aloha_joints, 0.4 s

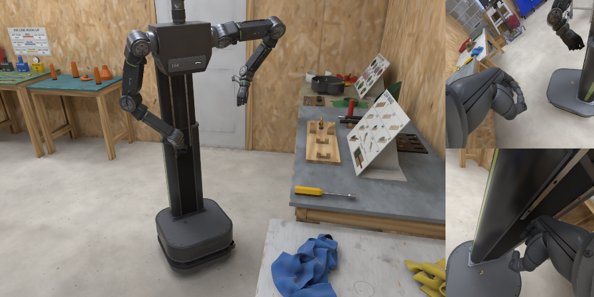R joints -22 16 -50 78 -146 63 76, -8 -57 727, -9 -10 -99, -76 64 0, 18, tips 14 18 90, 14 61 91, 5 37 62, -8 34 56, -18 33 50. L joints -42 102 -71 129 86 44 -45, 36 326 983, -13 -5 -99, -78 62 7, 0, tips 14 -33 90, 16 -43 91, 6 -37 58, -8 -35 51, -18 -34 47. Torso joints 927. Base. Camera 1648 -556 1595, -81 39 -43, 44 90 -3
[-0.728, 1.788, -1.233, 2.248, 1.507, 0.763, -0.778, 0.00, 0.014, -0.033, 0.090, 0.016, -0.043, 0.091, 0.006, -0.037, 0.058, -0.008, -0.035, 0.051, -0.018, -0.034, 0.047, -0.380, 0.271, -0.870, 1.364, -2.542, 1.106, 1.320, 0.22, 0.014, 0.018, 0.090, 0.014, 0.061, 0.091, 0.005, 0.037, 0.062, -0.008, 0.034, 0.056, -0.018, 0.033, 0.050, 0.927, 0.000, 0.000, 0.000]

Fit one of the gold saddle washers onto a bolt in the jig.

[-0.728, 1.789, -1.233, 2.248, 1.506, 0.763, -0.776, 0.00, 0.014, -0.035, 0.089, 0.017, -0.041, 0.090, 0.006, -0.037, 0.058, -0.008, -0.035, 0.051, -0.018, -0.034, 0.047, -0.380, 0.271, -0.870, 1.365, -2.543, 1.107, 1.321, 0.22, 0.014, 0.019, 0.090, 0.014, 0.060, 0.091, 0.004, 0.037, 0.063, -0.009, 0.034, 0.055, -0.017, 0.033, 0.051, 0.927, 0.006, 0.080, -0.001]
